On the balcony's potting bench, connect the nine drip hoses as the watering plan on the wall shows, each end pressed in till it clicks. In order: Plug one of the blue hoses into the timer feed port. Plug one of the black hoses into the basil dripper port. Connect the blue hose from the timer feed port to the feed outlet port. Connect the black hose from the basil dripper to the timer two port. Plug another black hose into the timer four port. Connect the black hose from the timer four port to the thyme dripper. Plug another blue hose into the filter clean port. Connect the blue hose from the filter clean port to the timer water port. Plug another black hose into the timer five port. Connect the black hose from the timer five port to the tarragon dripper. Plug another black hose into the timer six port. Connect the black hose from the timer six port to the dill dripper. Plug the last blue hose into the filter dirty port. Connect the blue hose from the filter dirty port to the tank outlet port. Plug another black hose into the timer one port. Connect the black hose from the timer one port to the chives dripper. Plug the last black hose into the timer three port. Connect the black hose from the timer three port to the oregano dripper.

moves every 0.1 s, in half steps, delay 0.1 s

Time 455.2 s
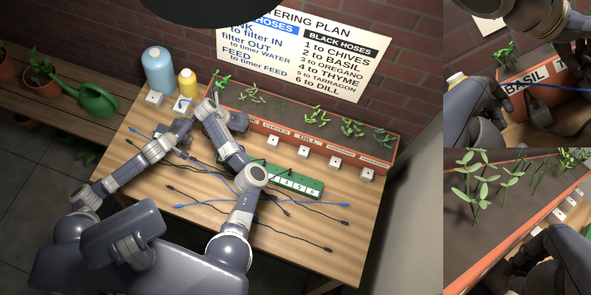C564 R514854443505599516600496497000t516541625i524550625m506546623r491541561l479540555e521810367 L470849433540587528466543416027t516482607i516425608m507456574r491460566l479461559e375840360

R514506500
R514506498
R514506498
hold
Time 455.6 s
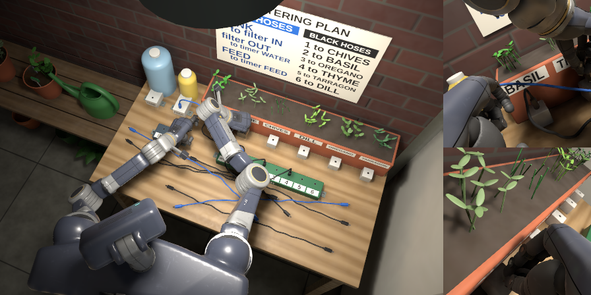C564 R516854444505599516600496497000t516541625i524550625m506545622r491541561l479540555e522810367 L470849433540587528466543416027t516482607i516425608m507456574r491460566l479461559e375840360

hold
hold
R505508497
R507510497l500500501
